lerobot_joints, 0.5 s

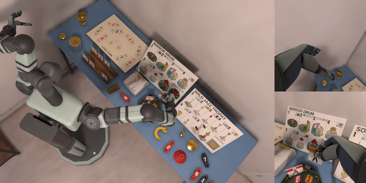R joints 139 50 -45 85 -56 -13 -3, 457 -505 202, 23 59 -77, 93 -36 -1, 0, tips 13 32 104, 21 42 106, 6 43 105, -9 36 47. L joints 159 -10 -91 138 -77 12 39, 387 427 489, 83 -31 -46, -38 -92 -8, 81, tips 13 10 103, 18 -89 104, 3 -89 105, -11 -90 102. Torso joints 763. Base. Camera -100 -440 1586, 34 7 -94, 44 -89 9
{"right_j1.pos": 139.5, "right_j2.pos": 49.5, "right_j3.pos": -45.4, "right_j4.pos": 85.4, "right_j5.pos": -56.2, "right_j6.pos": -13.3, "right_j7.pos": -2.9, "right_grip.pos": 0, "right_thumb_x.pos": 12.9, "right_thumb_y.pos": 31.8, "right_thumb_z.pos": 104.3, "right_index_x.pos": 20.7, "right_index_y.pos": 42.2, "right_index_z.pos": 105.6, "right_middle_x.pos": 6.1, "right_middle_y.pos": 42.9, "right_middle_z.pos": 105.0, "right_ring_x.pos": -8.6, "right_ring_y.pos": 36.1, "right_ring_z.pos": 47.3, "left_j1.pos": 158.6, "left_j2.pos": -9.7, "left_j3.pos": -90.7, "left_j4.pos": 137.7, "left_j5.pos": -77.1, "left_j6.pos": 11.8, "left_j7.pos": 39.1, "left_grip.pos": 100, "left_thumb_x.pos": 12.6, "left_thumb_y.pos": 10.3, "left_thumb_z.pos": 103.3, "left_index_x.pos": 17.7, "left_index_y.pos": -89.0, "left_index_z.pos": 104.3, "left_middle_x.pos": 3.3, "left_middle_y.pos": -89.5, "left_middle_z.pos": 105.3, "left_ring_x.pos": -10.5, "left_ring_y.pos": -90.1, "left_ring_z.pos": 102.1, "t1.pos": 763.4, "forward.pos": 0.0, "left.pos": 0.0, "turn_left.pos": 0.0}

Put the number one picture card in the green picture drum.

{"right_j1.pos": 134.3, "right_j2.pos": 53.6, "right_j3.pos": -43.1, "right_j4.pos": 87.5, "right_j5.pos": -56.9, "right_j6.pos": -9.6, "right_j7.pos": -9.4, "right_grip.pos": 0, "right_thumb_x.pos": 14.6, "right_thumb_y.pos": 45.7, "right_thumb_z.pos": 99.3, "right_index_x.pos": 18.6, "right_index_y.pos": 36.1, "right_index_z.pos": 103.4, "right_middle_x.pos": 4.8, "right_middle_y.pos": 36.5, "right_middle_z.pos": 102.0, "right_ring_x.pos": -8.6, "right_ring_y.pos": 36.1, "right_ring_z.pos": 47.2, "left_j1.pos": 158.6, "left_j2.pos": -9.7, "left_j3.pos": -90.6, "left_j4.pos": 137.7, "left_j5.pos": -77.1, "left_j6.pos": 11.8, "left_j7.pos": 39.1, "left_grip.pos": 100, "left_thumb_x.pos": 12.6, "left_thumb_y.pos": 10.3, "left_thumb_z.pos": 103.3, "left_index_x.pos": 17.7, "left_index_y.pos": -89.0, "left_index_z.pos": 104.3, "left_middle_x.pos": 3.3, "left_middle_y.pos": -89.5, "left_middle_z.pos": 105.3, "left_ring_x.pos": -10.5, "left_ring_y.pos": -90.1, "left_ring_z.pos": 102.1, "t1.pos": 763.5, "forward.pos": -0.2, "left.pos": -0.1, "turn_left.pos": 0.0}
